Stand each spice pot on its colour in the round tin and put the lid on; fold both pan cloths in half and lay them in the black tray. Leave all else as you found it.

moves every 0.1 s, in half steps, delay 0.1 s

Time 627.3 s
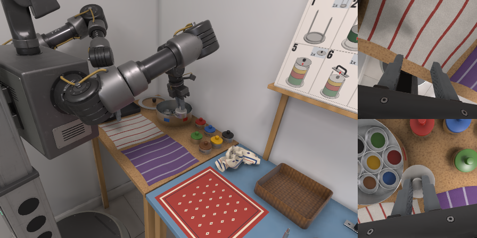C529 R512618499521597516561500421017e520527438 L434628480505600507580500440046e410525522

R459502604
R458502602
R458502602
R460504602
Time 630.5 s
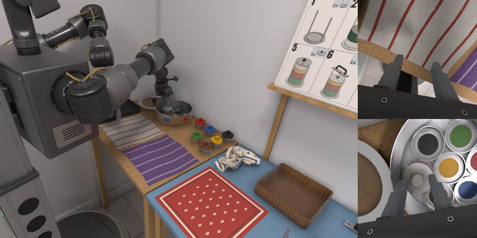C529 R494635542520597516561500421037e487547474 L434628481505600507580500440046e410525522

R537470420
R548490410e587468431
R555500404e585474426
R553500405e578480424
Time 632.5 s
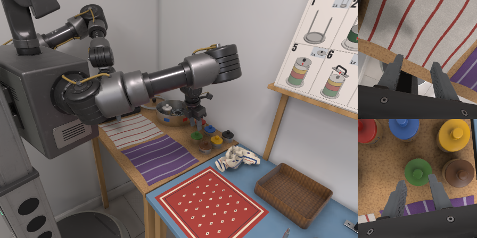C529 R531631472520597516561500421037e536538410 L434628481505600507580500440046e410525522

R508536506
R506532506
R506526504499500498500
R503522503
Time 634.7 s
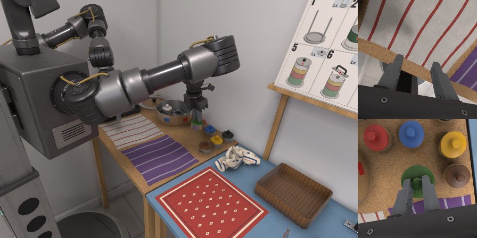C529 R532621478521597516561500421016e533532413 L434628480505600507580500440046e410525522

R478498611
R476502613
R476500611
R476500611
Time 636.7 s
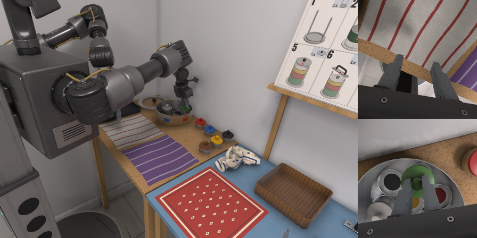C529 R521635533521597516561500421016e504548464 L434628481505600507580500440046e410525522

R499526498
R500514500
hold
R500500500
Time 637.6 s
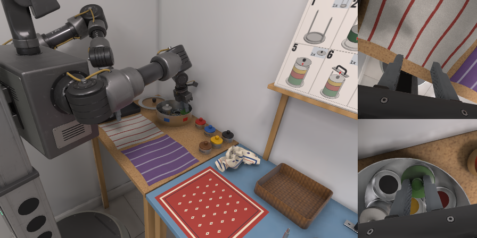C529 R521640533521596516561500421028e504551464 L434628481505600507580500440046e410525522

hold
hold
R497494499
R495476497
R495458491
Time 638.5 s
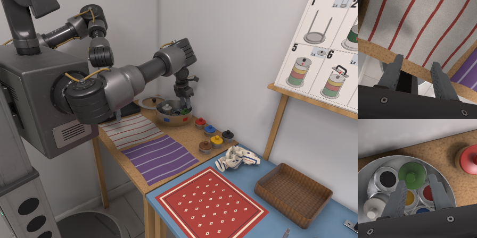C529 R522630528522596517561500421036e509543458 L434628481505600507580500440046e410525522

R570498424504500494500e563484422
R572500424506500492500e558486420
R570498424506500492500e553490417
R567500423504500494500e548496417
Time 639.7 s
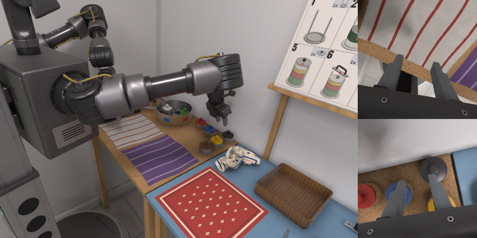C529 R565630481535589528562500421036e538544405 L434628481505600507580500440046e410525522

R515508482
hold
hold
hold
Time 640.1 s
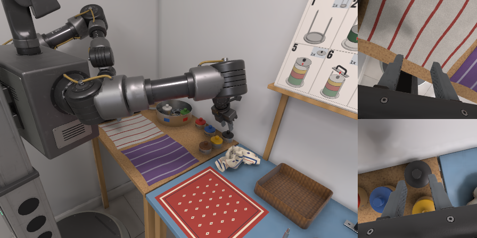C529 R569632476536589528562500421036e539546400 L434628481505600507580500440046e410525522

hold
R506512504
R511524509
R512530511
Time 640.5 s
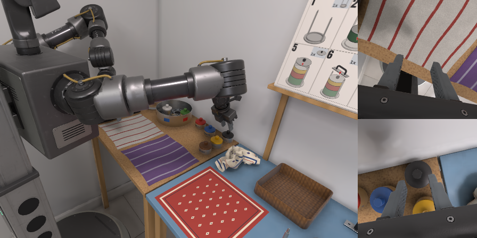C529 R570632477536589528561500421036e539546401 L434628481505600507580500440046e410525522

R512530511
R511526509
R508522506
hold
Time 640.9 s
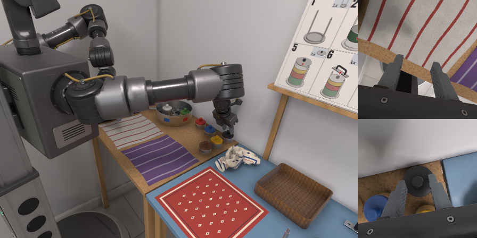C529 R572639479536589528562500421036e540550404 L434628481505600507580500440046e410525522

R501504502
hold
hold
R500498500500502500464
hold
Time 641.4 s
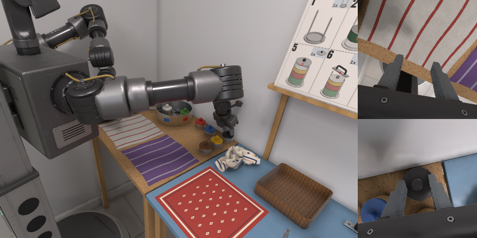C529 R573640479536589528562500421036e540551405 L434628481505600507580500440046e410525522

hold
hold
hold
hold
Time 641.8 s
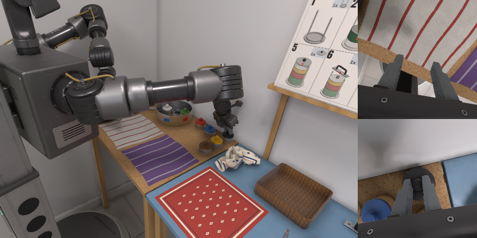C529 R573640479536589528561500421017e540551405 L434628481505600507580500440046e410525522

R498496501
R497476499
R497452499
R495426497
R489412499
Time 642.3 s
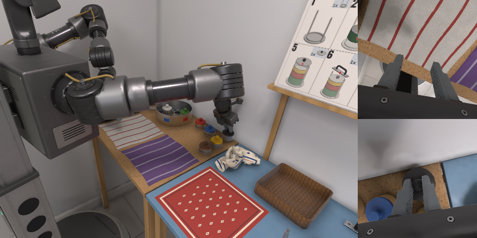C529 R573636479536589528561500421017e539548404 L434628481505600507580500440046e410525522

R478418516
R460434538
R442464561
R433488577e477480577
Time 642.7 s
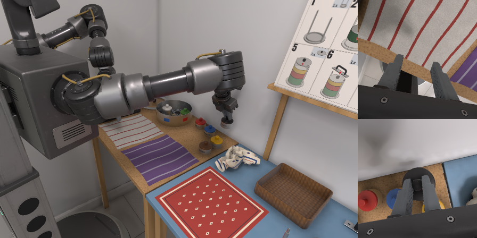C529 R568619482536589528561500421017e538540405 L434628480505600507580500440046e410525522

R428500583
R428500583
R428500581
R427500579
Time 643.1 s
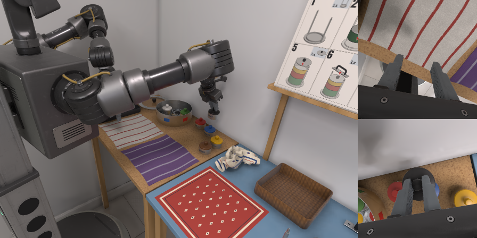C529 R553618499536589528561500421017e532537422 L434628481505600507580500440046e410525522

R426500581
R426500581
R428502581e443502584
R428500581e436500582
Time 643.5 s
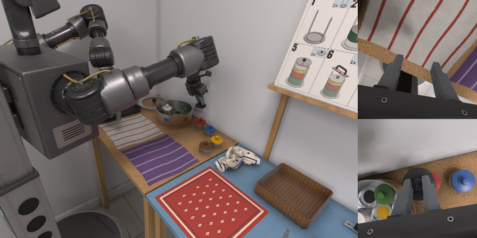C529 R538618516536589527561500421017e523538440 L434628481505600507580500440046e410525522

R428500581
R428500581
R431504578
R433506573
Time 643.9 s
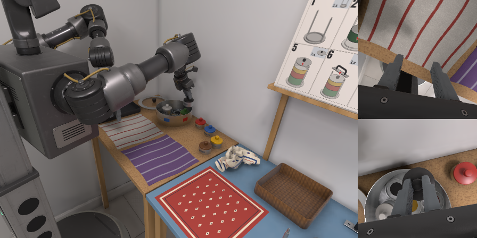C529 R523619533536589527561500421017e509539457 L434628481505600507580500440046e410525522

R447508557
R464508539
R483506518502498499500
R495502504
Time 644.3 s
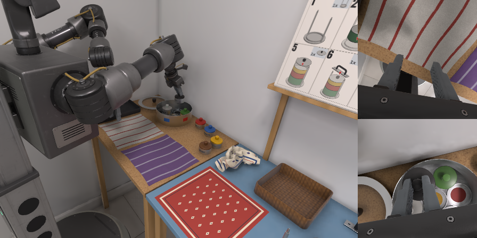C529 R512620546536589527561500421017e495543469 L434628481505600507580500440046e410525522

hold
hold
R500520500
R500544500
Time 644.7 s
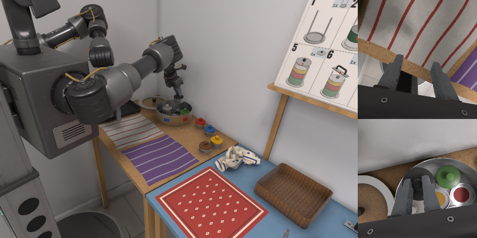C529 R511621546536589528561500421017e495544469 L434628481505600507580500440046e410525522

R499558498498502501500
R500558500
R500550500
R499538498
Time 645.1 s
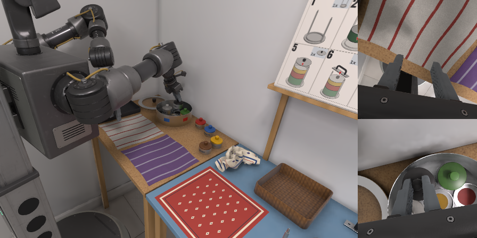C529 R511631546536589527561500421017e494551470 L434628481505600507580500440046e410525522

R499530498
R500526500
R500514500
hold
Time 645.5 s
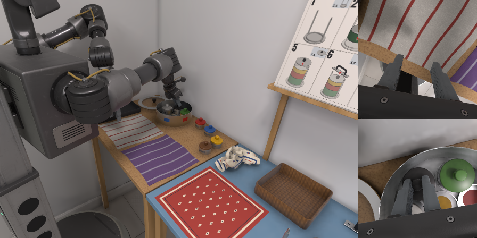C529 R511638546536589527561500421017e494556471 L434628481505600507580500440046e410525522

hold
hold
R500500500500500500520
hold
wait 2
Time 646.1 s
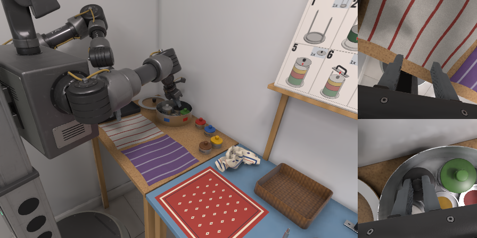C529 R511639546536589527561500421022e494556471 L434628481505600507580500440046e410525522

hold
hold
R494488496
R485466488
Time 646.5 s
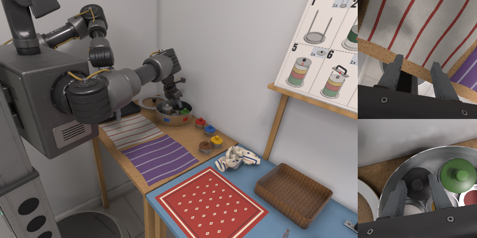C529 R511639546536589527561500421037e494556471 L434628481505600507580500440046e410525522

R491450472
R509446451497500503500e544446462
R536462431494500508500e563454448
R562482419491500511500
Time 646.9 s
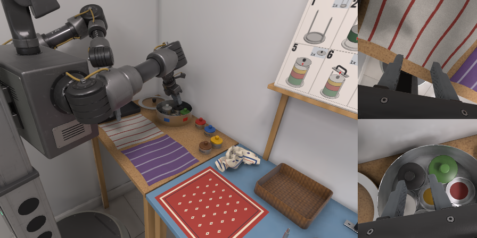C529 R510631541535590527561500421037e500548467 L434628481505600507580500440046e410525522

R574498412489500512500
R579502413491500511500
R573504415491500511500
R572506417493500511500
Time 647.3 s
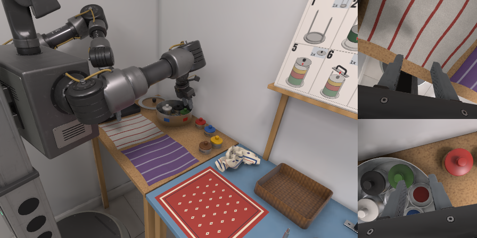C529 R526629521527594521561500421037e515544452 L434628481505600507580500440046e410525522

R563508429494500506500
R548512448497500503500
R528510470
R510504486
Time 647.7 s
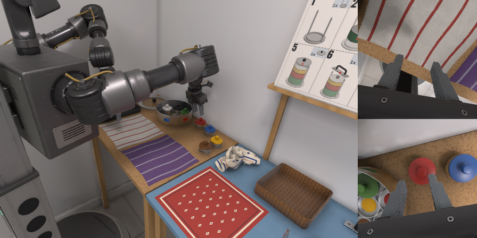C529 R538631507523596518561500421037e526545439 L434628481505600507580500440046e410525522

R501500497
hold
hold
R505514503e496502508
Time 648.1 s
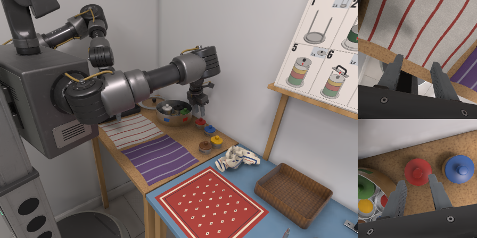C529 R539631507523596518561500421037e527545437 L434628481505600507580500440046e410525522

R508528506
R509534508
R508534506
R508528506
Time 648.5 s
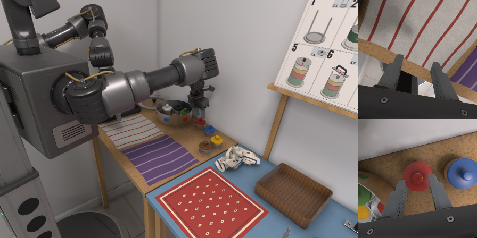C529 R540637508523596518561500421037e526547439 L434628481505600507580500440046e410525522

R506524504
R503512503
R500504500
hold
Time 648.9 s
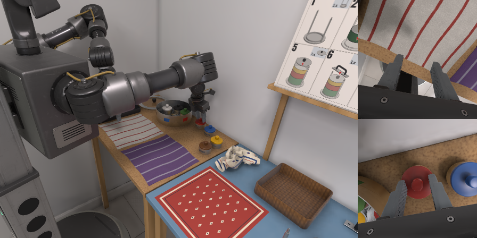C529 R542641509523596518561500421037e526551440 L434628481505600507580500440046e410525522

hold
R500500500500498500464
hold
R500500500500500500500
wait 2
